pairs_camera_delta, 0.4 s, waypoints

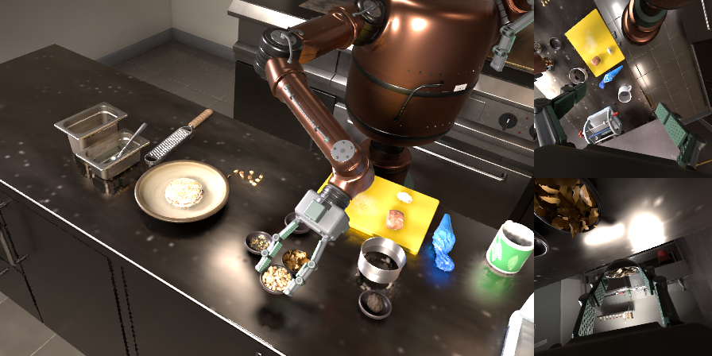R 23 197 951, -60 79 -9, 72 49 -50, 67. L 535 -227 957, -8 77 63, 97 -8 23, 138. Camera 835, 8 -77 -63

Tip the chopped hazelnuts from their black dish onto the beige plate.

R: position x=-45 y=-78 z=+31 rotation rx=-2.0 ry=+17.6 rz=+14.4 grip=-12 | L: position x=+0 y=+0 z=+0 rotation rx=-0.1 ry=+0.0 rz=+0.0
